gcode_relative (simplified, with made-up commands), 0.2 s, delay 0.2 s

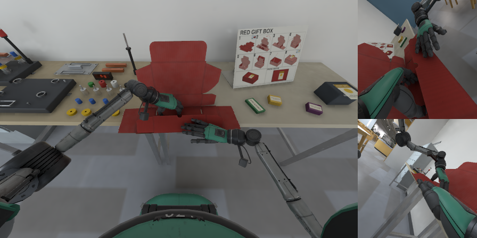R 394 -91 764, 17 51 -85, 23 82 53, 29, tips 56 104 74, 27 143 97, 4 153 102, -17 144 99, -41 129 76. L 517 44 817, 22 1 -97, -12 99 -2, 69, tips 13 -5 124, 19 -89 125, 4 -89 125, -13 -90 122, -28 -91 109. Base. Head 0 45. Camera 136 0 1275, 61 0 -80, 0 -100 0

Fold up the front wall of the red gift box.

T1 G91 G1 X0.2 Y0.2 Z-3.1
T1 M100 (ring) -0.1 0.1 -1.1
T1 M100 (little) 1.0 -3.1 4.3
T2 G91 G1 X0.0 Y0.0 Z0.0 A0.0 B0.0 C0.0 S68.7
